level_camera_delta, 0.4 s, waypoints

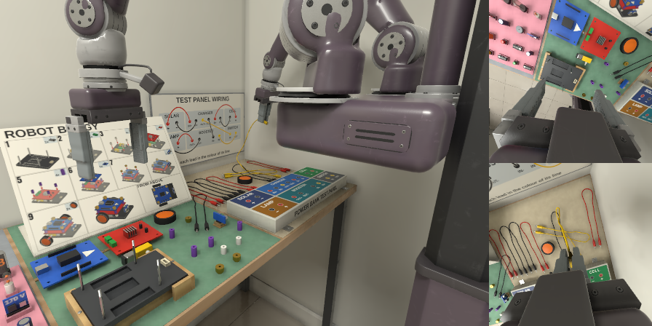R 76 119 1080, -15 97 21, 75 -3 66, 11. L -221 125 437, -1 100 0, 47 0 88, 94. Base. Camera 358, 0 27 96, 100 -1 0

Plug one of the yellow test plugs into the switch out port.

R471377490512505515499 L500500500 B500500500
